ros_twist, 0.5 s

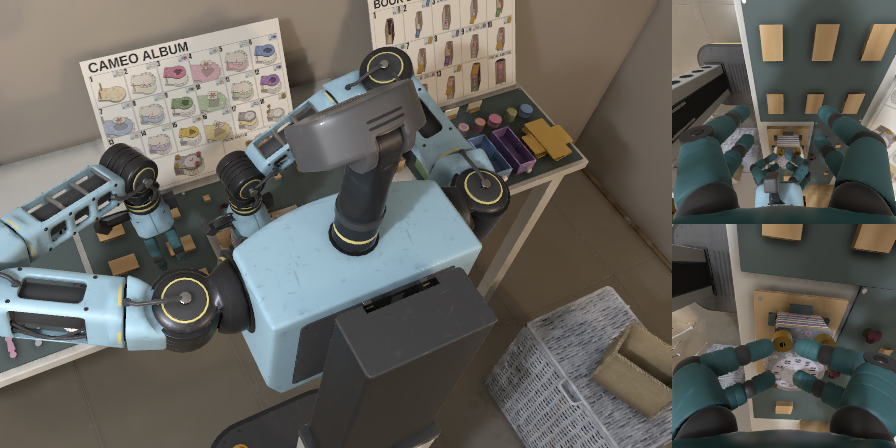R 343 13 55, 2 -14 -99, 99 12 0, 17, tips 19 -16 109, 19 17 109, -19 16 109, -19 -16 109. L 349 188 140, 0 -18 -98, 100 -1 0, 70, tips 19 43 131, 19 -43 131, -19 -43 131, -19 43 131. Base. Camera -371 351 1204, 48 -36 -80, -46 -88 12

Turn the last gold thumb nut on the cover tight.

right_twist: {linear: {x: 0.023, y: 0.027, z: 0.000}, angular: {x: 0.01, y: 0.01, z: 1.96}}
right_gripper: {position: 0.017}
right_thumb: {thumb_x: 0.000, thumb_y: 0.000, thumb_z: 0.000}
right_index: {index_x: 0.000, index_y: 0.000, index_z: 0.000}
right_middle: {middle_x: 0.000, middle_y: 0.000, middle_z: 0.000}
right_ring: {ring_x: 0.000, ring_y: 0.000, ring_z: 0.000}
left_twist: {linear: {x: 0.000, y: 0.000, z: 0.000}, angular: {x: 0.00, y: 0.00, z: 0.00}}
left_gripper: {position: 0.070}
left_thumb: {thumb_x: 0.000, thumb_y: 0.000, thumb_z: 0.000}
left_index: {index_x: 0.000, index_y: 0.000, index_z: 0.000}
left_middle: {middle_x: 0.000, middle_y: 0.000, middle_z: 0.000}
left_ring: {ring_x: 0.000, ring_y: 0.000, ring_z: 0.000}
cmd_vel: {linear: {x: 0.000, y: 0.000}, angular: {z: 0.000}}
